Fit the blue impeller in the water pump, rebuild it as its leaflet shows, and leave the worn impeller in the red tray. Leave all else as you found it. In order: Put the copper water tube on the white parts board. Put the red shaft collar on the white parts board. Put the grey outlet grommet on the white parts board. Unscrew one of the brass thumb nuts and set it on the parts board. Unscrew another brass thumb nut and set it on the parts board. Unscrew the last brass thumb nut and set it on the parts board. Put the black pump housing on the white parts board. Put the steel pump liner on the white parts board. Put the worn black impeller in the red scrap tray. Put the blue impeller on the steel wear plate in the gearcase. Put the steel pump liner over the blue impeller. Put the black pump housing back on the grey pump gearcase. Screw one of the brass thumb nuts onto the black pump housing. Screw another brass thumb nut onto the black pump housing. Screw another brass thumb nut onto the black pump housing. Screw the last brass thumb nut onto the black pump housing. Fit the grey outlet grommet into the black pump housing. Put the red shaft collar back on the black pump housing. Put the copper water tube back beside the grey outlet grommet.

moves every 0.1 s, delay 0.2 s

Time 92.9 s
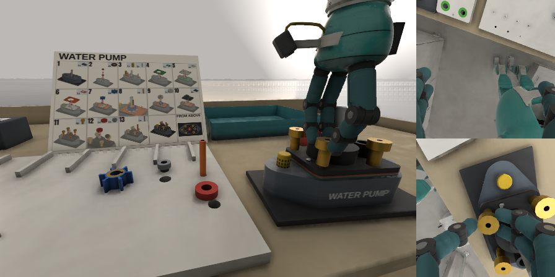C518 R539517306500600500514500599021t500482644i512519646m488520646e614459297 L410447244500600499588501548126t500575645i512426647m488426647e389423182 E471518

Rt500501501i500501500m500496500
R500500500500499500500t500502501
R500500500500498500500t500502501m500496500
R500500500500497500500t500501499i500497499m500498499
R500500499500495500500t500506497i500493498m500494497
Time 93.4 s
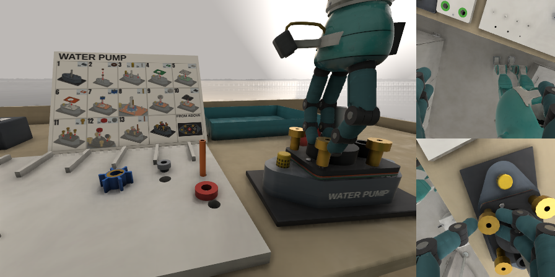C518 R539517305500600500514500599020t500482645i512520646m488519647e614459297 L410447244500600499588501548126t500575645i512426647m488426647e389423182 E471518

R500499499500484500500
R501498500500471500500t500507497i500493498m500493497
R501497500500457500500t500508497i500492498m500492498
R500497500500447500500t500510496i500491497m500491497
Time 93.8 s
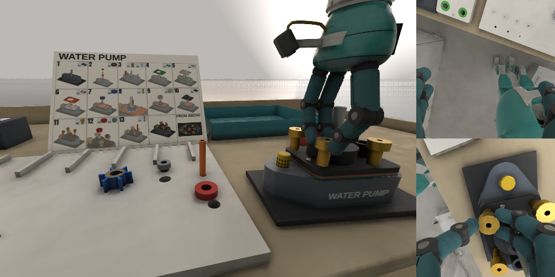C518 R539517305500600500494500600017t500484644i512519646m488517646e614459297 L410447244500600499588501548126t500575645i512426647m488426647e389423182 E471518

R500497500500443500500t500511496i500490497m500490497
R500497500499442500500t500512495m500489496
R500498500499441500500t500513495i500488497m500487496
R499498500499442501500i500488496
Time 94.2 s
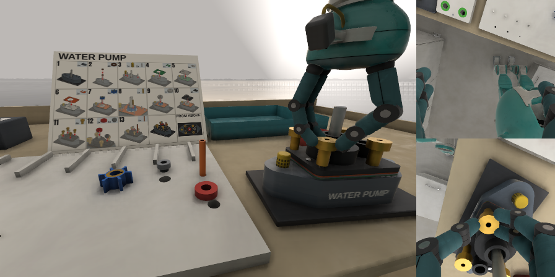C518 R540517306500600500425500566015t500485644i512518646m488517646e614460297 L410447244500600499588501548126t500575645i512426647m488426647e389423182 E471518

R499498500500441501500i500489496
R500498500500446500500t500514494m500489496e500498500
R500500500500467500500
R499500501500488500500
